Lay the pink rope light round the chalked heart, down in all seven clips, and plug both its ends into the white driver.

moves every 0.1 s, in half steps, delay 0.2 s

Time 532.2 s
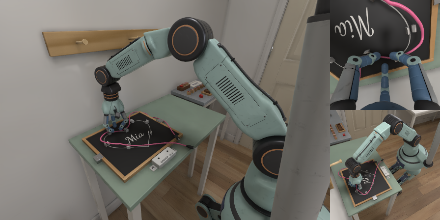C530 R448609398498600501400498505026t500479647i518510647m482510647e520512363

R500502500i499500500
R500516500499500498500
R497528499497500495500
R497530499
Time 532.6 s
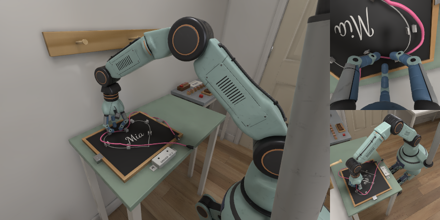C530 R448611398499600501400499505025t500479647i518510647m482510647e519513364

R498520501
R502510499
Rm500501500
hold
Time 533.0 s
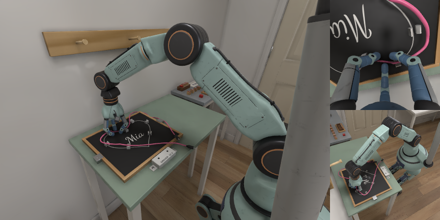C530 R447614398499600500400499505025t500479647i517510647m482510646e517515365

Ri501500500
Rt500505500i496497500m504498500
R500508500
Rt500505500
Rt500505500i496498500m504498500
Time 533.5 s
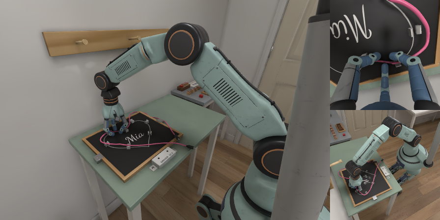C530 R447614398499600500400499505019t500483647i515508646m484509646e517515365

Rt500505500i496498500m504498500
Rt500505500i496498500
Rt500505500i496498500m504498500
Rt500505500i496498500m504498500
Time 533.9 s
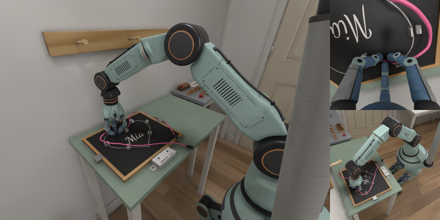C530 R447614398500600500400500505011t500487647i511507646m487507646e517515365

Rt500505500i496498500m504498500
Rt500505500i496498500m504498500
Rt500505500i496498500m504498500
Rt500506500i496497500m504497500
